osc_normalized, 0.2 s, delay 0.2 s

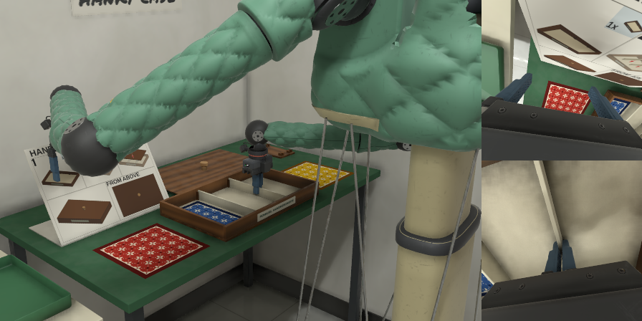R 564 -217 30, 0 1 -100, -7 -100 -1, 5. L 815 343 207, 0 0 -100, 0 -100 0, 110. Base. Camera -465 1204 726, 58 -75 -32, -79 -61 -1

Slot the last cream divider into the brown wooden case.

[0.000, 0.005, -0.004, -0.003, 0.007, 0.001, 0.46, 0.000, 0.000, 0.000, 0.000, 0.000, 0.000, -1.00, 0.000, 0.000, 0.000]
